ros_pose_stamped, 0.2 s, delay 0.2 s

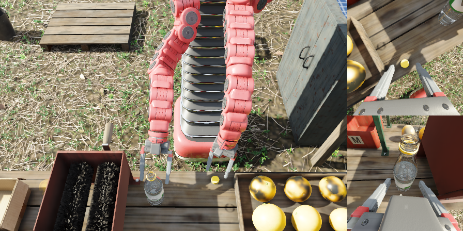R 783 -268 110, 72 -10 -69, -13 -99 0, 80. L 732 -39 65, 31 -15 -94, -42 -91 0, 60. Camera 1175 -175 1008, -60 -3 -80, -1 100 -2
right_pose: {position: {x: 0.7827, y: -0.2685, z: 0.1100}, orientation: {x: 0.916, y: -0.059, z: 0.395, w: 0.028}}
right_gripper: {position: 0.0798}
left_pose: {position: {x: 0.7317, y: -0.0391, z: 0.0653}, orientation: {x: 0.961, y: -0.214, z: 0.173, w: 0.040}}
left_gripper: {position: 0.0603}

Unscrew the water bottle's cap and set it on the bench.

right_pose: {position: {x: 0.7156, y: -0.2576, z: 0.1608}, orientation: {x: 0.918, y: -0.060, z: 0.391, w: 0.026}}
left_pose: {position: {x: 0.7293, y: -0.0382, z: 0.1419}, orientation: {x: 0.961, y: -0.214, z: 0.171, w: 0.038}}
